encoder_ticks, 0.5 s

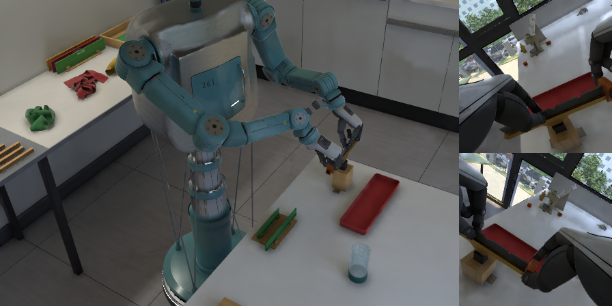R joints 58 -9 -88 69 23 -59 79, 437 194 161, -7 25 -97, 96 27 0, 10, tips 15 27 124, 15 61 126, 6 44 72. L joints -10 26 3 123 14 -69 42, 403 315 162, 13 -22 -97, -91 -42 -2, 0, tips 14 -39 124, 17 -50 125, 6 -44 70. Torso joints 423. Base. Camera 1323 -913 1263, -63 49 -60, 64 76 -5
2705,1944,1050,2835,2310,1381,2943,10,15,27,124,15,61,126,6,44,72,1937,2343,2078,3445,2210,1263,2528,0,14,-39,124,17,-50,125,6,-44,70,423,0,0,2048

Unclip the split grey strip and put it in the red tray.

2715,1948,1060,2856,2320,1360,2938,0,18,55,114,21,32,113,6,44,67,1935,2339,2075,3433,2206,1276,2526,0,19,-66,111,23,-22,110,6,-44,65,423,0,0,2048
